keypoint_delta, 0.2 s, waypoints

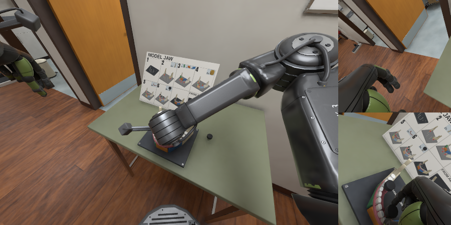R -25 401 269, 0 100 0, -4 0 100, 16, tips 16 25 124, 15 68 125, 6 44 74, -10 40 66, -21 39 60. L -387 198 312, -1 100 1, 54 2 -84, 40, tips 15 -19 125, 24 -74 126, 6 -74 125, -10 -40 66, -22 -39 59. Base. Head -3 44. Camera 1354, 0 70 72, 100 0 0

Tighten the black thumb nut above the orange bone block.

R500500500500500504500500495t499502499i500498499m500499499r500500500l499500500 L499500500501500500501501500t500500500i500500500m500499501r500500500l500500500 B500500500 E503500
